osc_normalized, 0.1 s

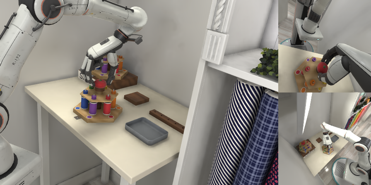R 529 -117 146, 1 0 -100, -65 76 0, 47, tips 21 29 177, 34 98 178, 9 98 178, -14 61 80, -31 59 72. Camera -412 -619 587, 86 30 -41, 37 -92 12

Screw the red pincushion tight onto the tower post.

[0.000, 0.000, 0.000, -0.002, 0.007, 0.010, 0.52, -0.006, -0.050, 0.013, 0.000, 0.025, 0.006, 0.002, 0.031, 0.013, 0.000, 0.000, 0.000, 0.000, 0.000, 0.000]
